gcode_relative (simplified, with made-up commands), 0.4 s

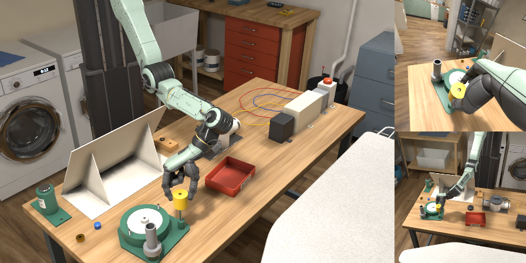R 685 -94 991, 28 -16 -95, -50 -87 0, 24, tips 19 26 148, 20 84 150, 8 54 76, -13 52 67. Base. Camera 1539 -531 1819, -73 43 -53, 51 86 -1

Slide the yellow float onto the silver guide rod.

G91 G1 X0.7 Y0.0 Z-47.3 A0.0 B0.0 C0.0 S8.5
